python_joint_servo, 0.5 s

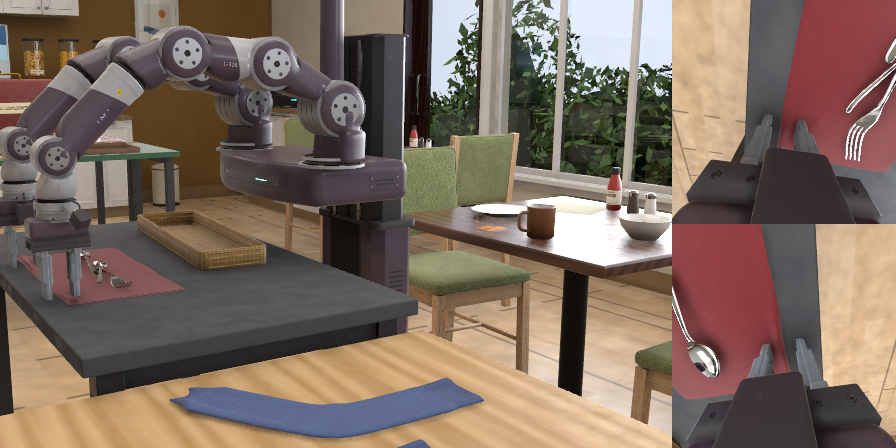R joints -9 61 10 61 0 47 -81, 576 -108 13, 0 0 -100, 100 -1 0, 34. L joints -3 59 13 63 0 45 -87, 575 161 13, 0 0 -100, -100 0 0, 34. Torso joints 731. Base. Camera 898 1530 372, -53 -83 -18, -85 53 0
right.servo_j([-0.156, 1.071, 0.183, 1.072, 0.000, 0.820, -1.409])
right.gripper.move(0.034)
left.servo_j([-0.054, 1.026, 0.229, 1.097, 0.002, 0.787, -1.518])
left.gripper.move(0.034)
torso.move(0.731)
base.move(0.000, 0.000, 0.000)

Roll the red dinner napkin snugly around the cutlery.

right.servo_j([-0.158, 1.041, 0.203, 1.111, 0.001, 0.793, -1.407])
right.gripper.move(0.017)
left.servo_j([-0.052, 0.992, 0.253, 1.140, 0.006, 0.751, -1.522])
left.gripper.move(0.018)
